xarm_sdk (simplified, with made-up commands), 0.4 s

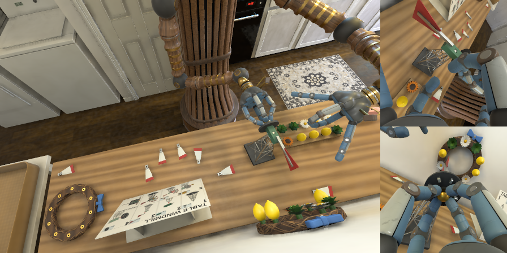R 664 83 1038, 100 6 -1, 5 -95 -29, 20, tips 0 -20 178, 20 0 178, 0 19 178, -20 0 178. L 759 202 1112, 4 -76 -64, 5 -64 77, 30, tips 0 24 163, 146 0 158, 0 -25 163, -146 0 157. Base. Camera 989 -268 1754, -47 2 -88, 20 98 -9
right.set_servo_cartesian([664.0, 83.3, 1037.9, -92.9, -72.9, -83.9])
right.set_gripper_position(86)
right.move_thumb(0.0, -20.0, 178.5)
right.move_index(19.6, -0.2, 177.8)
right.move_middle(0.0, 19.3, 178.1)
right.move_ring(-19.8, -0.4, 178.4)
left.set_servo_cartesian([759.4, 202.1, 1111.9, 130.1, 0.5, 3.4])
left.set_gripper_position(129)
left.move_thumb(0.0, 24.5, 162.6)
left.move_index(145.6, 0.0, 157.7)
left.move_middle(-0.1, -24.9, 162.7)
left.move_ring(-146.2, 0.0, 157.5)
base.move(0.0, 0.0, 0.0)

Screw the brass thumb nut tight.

right.set_servo_cartesian([664.1, 83.1, 1037.7, -91.5, -65.6, -85.4])
right.set_gripper_position(22)
right.move_thumb(0.0, -9.8, 173.2)
right.move_index(6.5, 0.3, 170.7)
right.move_middle(-0.8, 5.6, 170.6)
right.move_ring(-6.2, -1.3, 171.1)
left.set_servo_cartesian([759.7, 202.0, 1111.9, 130.1, 0.5, 3.5])
left.move_thumb(0.0, 24.5, 162.5)
left.move_index(145.3, 0.0, 158.5)
left.move_middle(-0.1, -24.7, 162.2)
left.move_ring(-146.2, 0.0, 157.6)
